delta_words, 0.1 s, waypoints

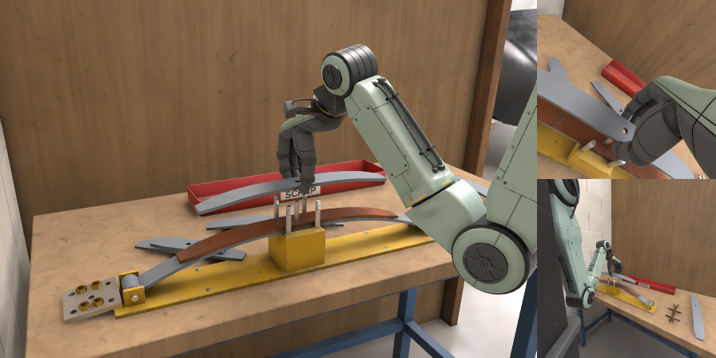R 57 332 873, -1 100 2, -40 -3 92, 39, tips 19 27 148, 27 85 150, 5 86 150, -17 104 146. Base. Camera 516, 0 35 94, 100 0 0

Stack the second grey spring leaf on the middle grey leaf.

R right 1 up 5 near 1 tipaway 0 close 15t502528492i500483496m500489497r501501500 B500500500
